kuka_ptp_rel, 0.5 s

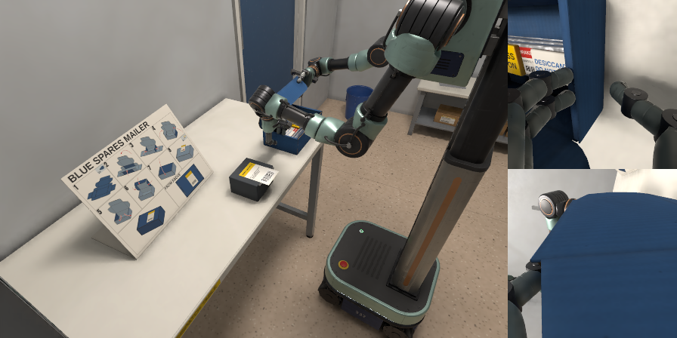R joints 33 7 39 92 -101 59, 531 -78 180, -11 99 -2, 23 1 -97, 37, tips 0 -35 145, 12 18 144, -12 19 145. L joints 12 2 90 29 -98 -86, 490 143 80, 4 -45 -89, 2 89 -45, 33, tips 0 25 146, 12 -26 147, -12 -24 146. Torso joints 810. Base. Camera -32 981 750, 47 -60 -64, -82 -57 -6

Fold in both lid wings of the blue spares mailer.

R: PTP_REL {A1 -0.08, A2 -0.01, A3 0.02, A4 -0.07, A5 -0.03, A6 0.04}
R: GRIP(40.2)
R: SET_thumb({thumb_x 0.0, thumb_y -10.5, thumb_z 3.9})
R: SET_index({index_x 0.0, index_y 12.0, index_z 2.6})
R: SET_middle({middle_x 0.0, middle_y 11.3, middle_z 2.6})
L: PTP_REL {A1 -0.22, A2 0.05, A3 0.38, A4 0.08, A5 -0.08, A6 0.05}
L: GRIP(17.3)
L: SET_index({index_x 0.0, index_y 1.2, index_z -0.5})
L: SET_middle({middle_x 0.0, middle_y -0.2, middle_z 1.1})
